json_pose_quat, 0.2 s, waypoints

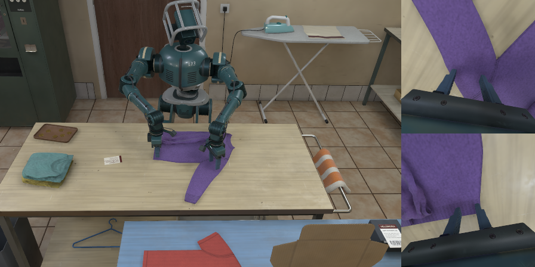R 588 -50 887, 0 0 -100, 99 15 0, 32. L 631 240 888, 0 0 -100, -84 -54 0, 54. Base. Camera 1970 274 2050, -80 -6 -59, -10 99 3
{"right": {"position": [0.588, -0.050, 0.887], "rotation": [0.001, -0.653, -0.757, -0.001], "gripper": 0.032}, "left": {"position": [0.631, 0.240, 0.888], "rotation": [0.002, 0.878, -0.478, 0.000], "gripper": 0.054}, "base": [0.000, 0.000, 0.000]}

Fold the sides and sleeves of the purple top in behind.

{"right": {"position": [0.588, -0.050, 0.878], "rotation": [0.000, -0.654, -0.757, -0.002]}, "left": {"position": [0.631, 0.240, 0.879], "rotation": [0.002, 0.878, -0.478, 0.001], "gripper": 0.046}}
